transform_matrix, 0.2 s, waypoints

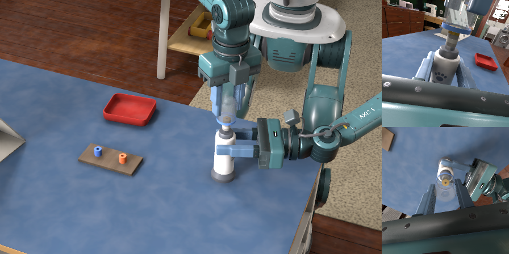R 575 -39 181, 0 0 -100, -70 72 0, 36. L 579 -44 91, 26 -97 0, -97 -26 0, 40. Camera 1569 158 913, -76 -21 -61, -27 96 2
right matrix: -0.717 -0.697 0.003 0.575 -0.697 0.717 -0.001 -0.039 -0.001 -0.002 -1.000 0.181; gripper: 0.036
left matrix: -0.002 -0.967 0.256 0.579 -0.005 -0.256 -0.967 -0.044 1.000 -0.003 -0.004 0.091; gripper: 0.040

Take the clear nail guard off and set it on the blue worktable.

right matrix: -0.813 -0.582 0.003 0.556 -0.582 0.813 -0.001 -0.054 -0.002 -0.002 -1.000 0.199; gripper: 0.000
left matrix: -0.002 -0.966 0.258 0.579 -0.005 -0.258 -0.966 -0.045 1.000 -0.003 -0.004 0.091; gripper: 0.001
